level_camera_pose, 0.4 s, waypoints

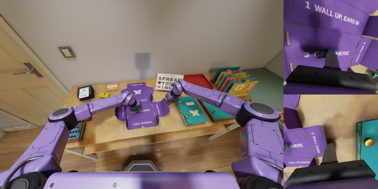R 215 634 437, -15 99 3, 98 14 14, 0. L -19 683 408, 36 93 11, 92 -37 13, 0. Base. Head 0 50. Camera 1499, 0 76 64, 100 0 0
R554659359485599503598514514000 L495671352536593511592463513000 B500500500 E500500

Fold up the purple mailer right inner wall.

R547666359475597501596524514000 L495673352536593510592463513000
